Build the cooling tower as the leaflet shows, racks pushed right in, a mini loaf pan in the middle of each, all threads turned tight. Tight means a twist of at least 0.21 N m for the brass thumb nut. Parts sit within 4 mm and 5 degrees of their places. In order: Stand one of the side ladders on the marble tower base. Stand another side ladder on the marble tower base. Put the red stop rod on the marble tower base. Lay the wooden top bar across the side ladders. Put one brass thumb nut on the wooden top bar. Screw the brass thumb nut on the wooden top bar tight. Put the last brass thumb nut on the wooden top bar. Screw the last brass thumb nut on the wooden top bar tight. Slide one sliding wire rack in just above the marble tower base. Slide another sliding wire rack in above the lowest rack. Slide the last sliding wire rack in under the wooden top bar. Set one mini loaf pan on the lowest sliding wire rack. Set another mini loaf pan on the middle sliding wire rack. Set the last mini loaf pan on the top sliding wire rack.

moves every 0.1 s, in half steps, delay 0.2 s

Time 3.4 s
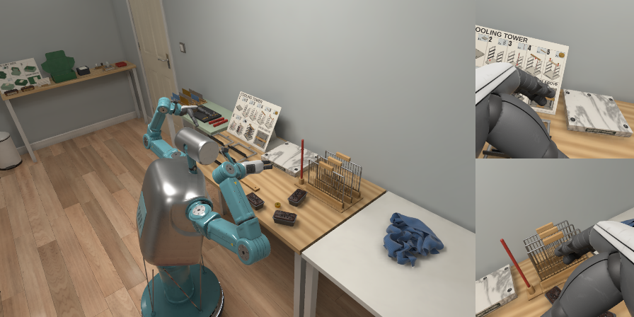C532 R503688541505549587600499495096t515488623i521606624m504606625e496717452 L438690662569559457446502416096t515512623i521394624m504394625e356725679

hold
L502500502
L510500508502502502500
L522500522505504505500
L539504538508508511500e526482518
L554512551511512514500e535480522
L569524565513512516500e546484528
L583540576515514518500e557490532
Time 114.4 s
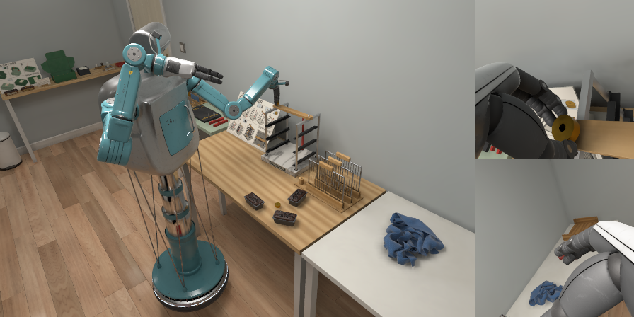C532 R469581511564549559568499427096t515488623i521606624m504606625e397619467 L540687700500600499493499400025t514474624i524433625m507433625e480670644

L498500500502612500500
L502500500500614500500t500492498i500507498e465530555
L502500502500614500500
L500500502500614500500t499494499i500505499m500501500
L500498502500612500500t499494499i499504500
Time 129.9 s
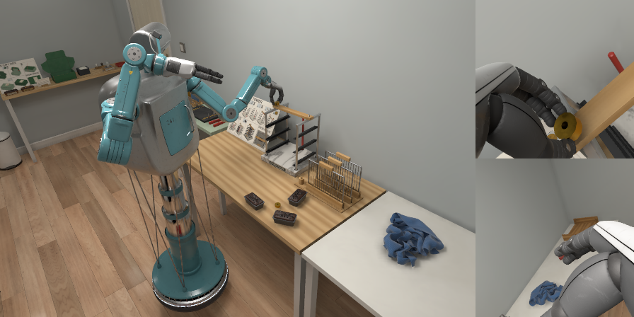C532 R469581511564549559568499427096t515488623i521606624m504606625e397619467 L540687700500600499428499430026t513473624i524430625m506434624e473677650

L502498500502388500500t503496500i500501500m500500501
L504498499502450500500t504491499i499503499m500503499
L504500501502540500500t504488498i499505499m500504499
L500500502502596502500
L498500502502612500500i500504499m500503499e461544533
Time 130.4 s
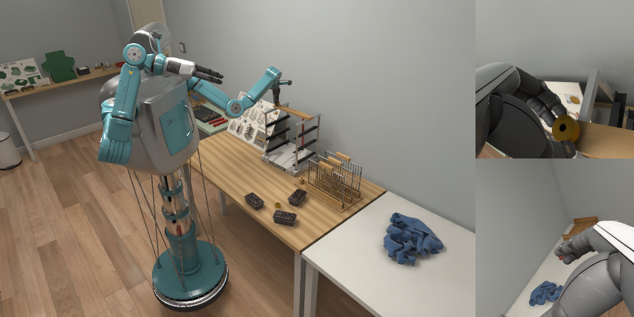C532 R469581511564549559568499427096t515488623i521606624m504606625e397619467 L540687700501600499491499400023t513472624i523433625m506434625e481668640

L500500502502614500500t500493498i500505499
L500500502502614500500
L500500502500614500500t499493498
L500500502500614500500t499494499
L500500502500614500500t500497500i500502500m500501500
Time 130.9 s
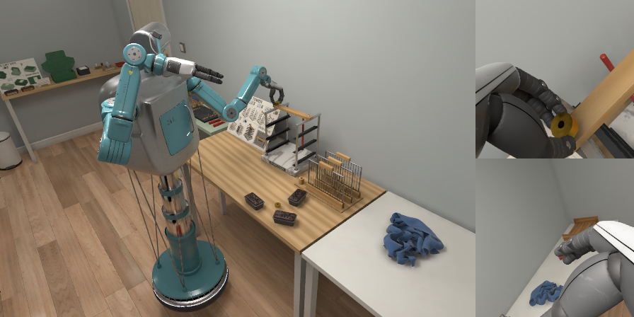C532 R469581511564549559569499427096t515488623i521606624m504606625e397619467 L540687700500600500411500455021t515470623i524432625m506436624e473677650

L498500502500612498500t501500500i500499500m500499500
L498498500498548498500t500501500
L500498500498460500500i500499500m500498500
L502500498498404500500e494524424
L500500498498388500500
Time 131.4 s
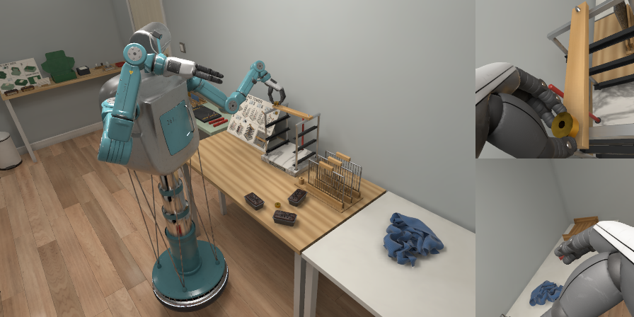C532 R469581511564549559569499427096t515488623i521606624m504606625e397619467 L540687700500600500403500523024t515472624i524431625m506435624e473674669

L500500498500386500500
L500500500500386500500
L502498500500386500500t501500500i500501500
L502498500500386500500t501501500m500499501
L502500500502386500500t502499500
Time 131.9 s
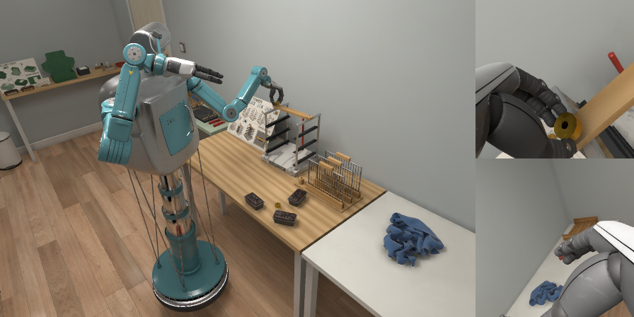C532 R469581511564549559568499427096t515488623i521606624m504606625e397619467 L539687700500600499428499430026t514473624i524431625m506434624e473677649

L504500499502388502500t503494499i500502499m500501500
L504498501502452502500t503489498i499504499m500503499
L504498501502540500500t504487497i499504499m500504498
L500502502502596500500t503491498
L498500502502612500500t502493499m500502500e461544533
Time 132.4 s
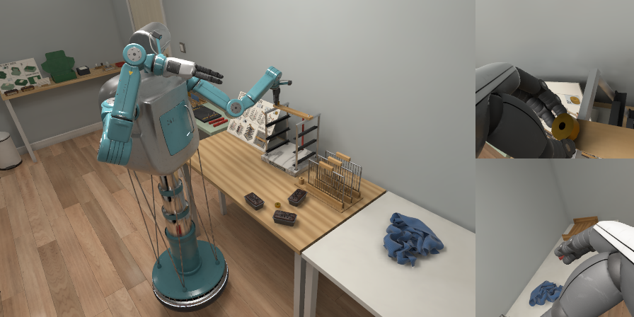C532 R469581510564549559568499427096t515488623i521606624m504606625e397619467 L540687700500600499490499400022t514471624i524433625m506435624e482667640

L500500502502614500500t500493499i500505499
L502500502502614500500
L500500502500614500500t499492498i500506499m500502499
L498500502500614500500
L498500502500614500500t500497500i500502500m500501500
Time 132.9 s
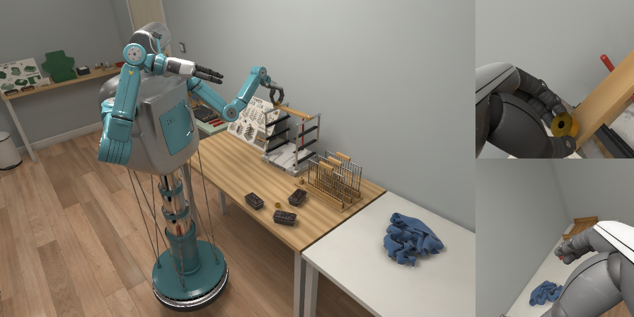C532 R469581511564549559569499427096t515488623i521606624m504606625e397619467 L540687700500600500411500455021t515470624i524433625m506436625e473677649

L500500502500612500500t501500500i500499500m500499500
L500500500498550500500t501501500i500499500
L500500500498460500500t500502500i500498500m500498500e498510468
L500500498498404500500m500498500
L499498496498388498500
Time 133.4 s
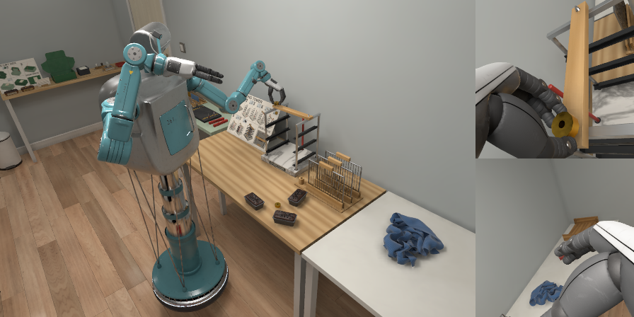C532 R469581511564549559569499427096t515488623i521606624m504606625e397619467 L540687700500600500403500523023t516471624i524431625m506435624e474674668

L500500500500386500500
L500500502500386500500
L502500500500386500500i500502499
L502500500500386500500
L502498500500386502500t501499499
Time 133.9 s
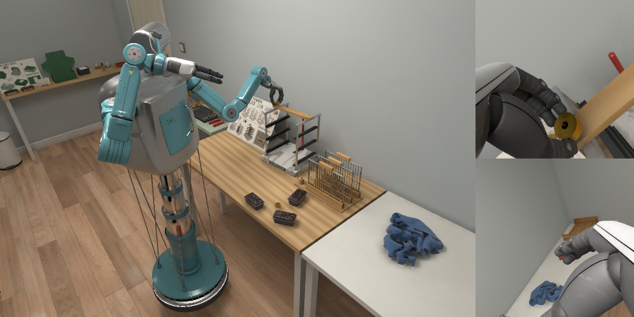C532 R469581511564549559568499427096t515488623i521606624m504606625e397619467 L540687700500600499429500430027t515474624i524430625m506433624e473677648

L504498499502388502500t503498499
L504498501502418502500t504497499
L505498503502462500500t505495499
L501498504t505495499
hold
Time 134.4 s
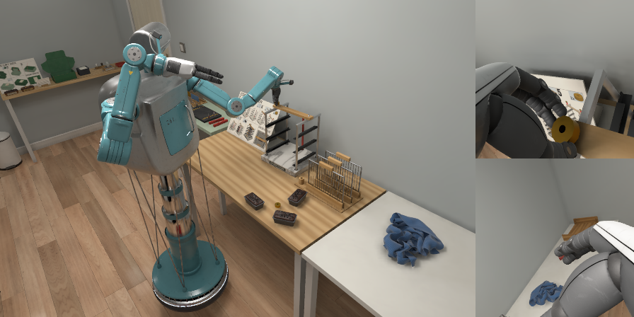C532 R469581511564549559568499427096t515488623i521606624m504606625e397619467 L540687700500600500507500400027t514475624i524432624m506433624e483666639

L500500500
Lt500502501i500502501m500503501
Lt499503501
Li500503501m500504501
Li500505500m500505500
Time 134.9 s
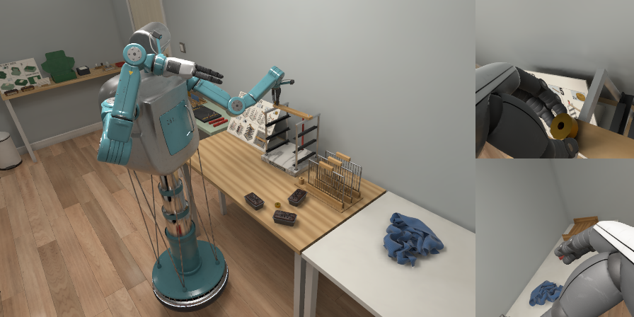C532 R469581511564549559568499427096t515488623i521606624m504606625e397619467 L540687700501600500509500400026t516475624i524432625m506434625e483665640

Li500506500m500500499
Li499506500
Li499506500
Lt499497500i499501500m500501500
Lt500494499i500502499m500502500
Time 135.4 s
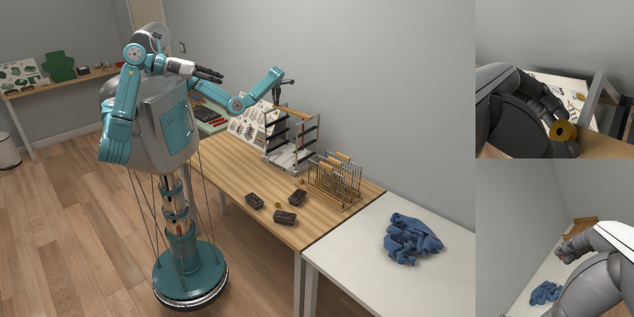C532 R469581511564549559568499427096t515488623i521606624m504606625e397619467 L540687700501600500509500400024t516477625i524439626m506436625e483665640

hold
L500500500500522500500t500493499i500504499m500503500
L500502500500564500500i499505499m500504499
L500502500500598500500
L498502500502612500500t500493499e460548524
L498502500502614500500t500492498
